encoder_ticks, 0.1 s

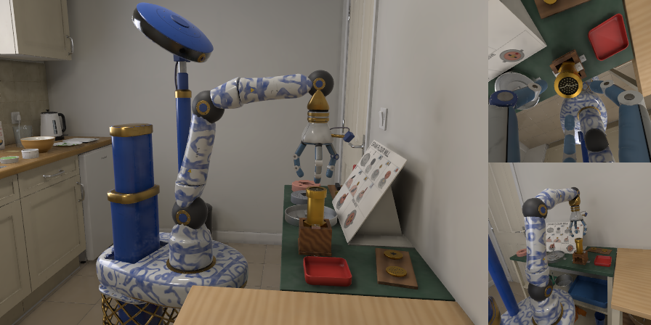R joints -11 5 2 79 0 96 140, 436 82 224, -1 0 -100, -62 -79 1, 75, tips 0 -47 147, 39 22 147, -39 22 147. Torso joints 368. Base. Camera 716 -934 468, -44 88 -20, 89 45 0
1924,2110,2065,2952,2045,3136,3645,75,0,-47,147,39,22,147,-39,22,147,368,0,0,2048

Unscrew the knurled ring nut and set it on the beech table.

1923,2110,2065,2963,2045,3123,3645,74,0,-44,147,38,22,147,-38,22,147,368,0,0,2048
